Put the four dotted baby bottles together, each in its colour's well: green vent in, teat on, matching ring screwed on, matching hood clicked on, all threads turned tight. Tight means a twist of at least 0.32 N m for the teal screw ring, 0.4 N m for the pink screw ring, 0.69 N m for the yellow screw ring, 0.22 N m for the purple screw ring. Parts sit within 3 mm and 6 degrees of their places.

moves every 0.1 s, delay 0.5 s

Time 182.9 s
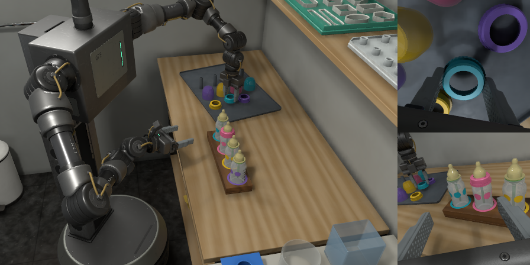C538 R488725541578519560561500421088e422707437 L539756655500600500575500434053e502656690

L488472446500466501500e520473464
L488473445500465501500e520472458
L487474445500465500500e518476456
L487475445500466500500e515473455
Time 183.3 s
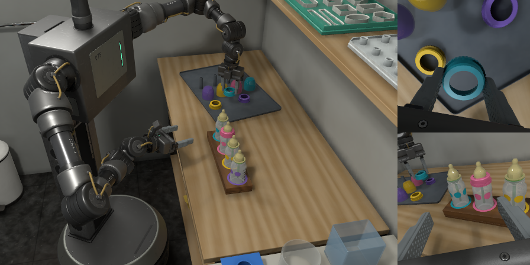C538 R488725541578519560561500421088e422707437 L537741642501600500591499459053e503650689

L487477445499466500500e512474453
L487477446499467501500
L487479445499470501500e507479451
L488481445500472500500e505479448
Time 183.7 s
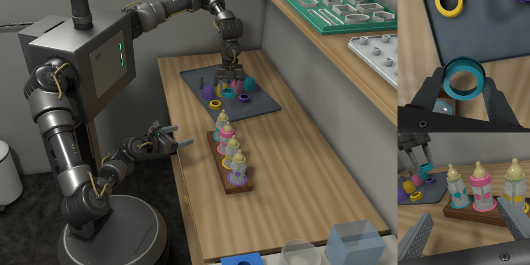C538 R488725541578519560561500421088e422707437 L533729620500600500600500504053e511640675

L490489454500478500500e503486456
L492497463500483500500e503496465
L495506478499490500500e503504480
L498512490e503507489
